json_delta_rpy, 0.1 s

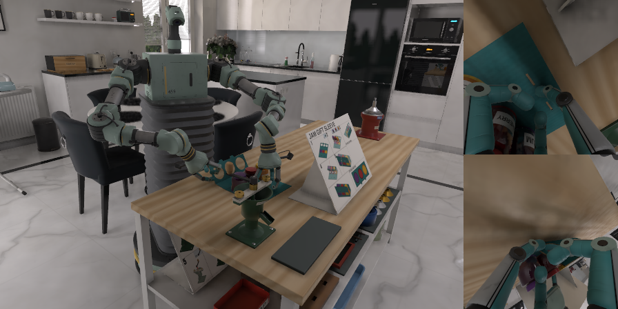R 469 12 28, -9 64 -76, -30 71 64, 9, tips 0 0 147, 16 10 108, -17 10 108. L 622 202 15, 18 7 -98, 91 37 19, 11, tips 0 -2 145, 16 -10 108, -16 -10 109. Base. Camera 1528 -417 566, -84 41 -36, 43 90 3

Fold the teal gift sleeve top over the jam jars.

{"right": {"position": {"x": 5.2, "y": 2.2, "z": 7.0}, "rotation": {"roll": 0.0, "pitch": 0.1, "yaw": -1.4}}, "left": {"position": {"x": 0.4, "y": 0.1, "z": -0.4}, "grip": 0.06, "thumb": {"thumb_x": 0.0, "thumb_y": 1.0, "thumb_z": 0.4}}}
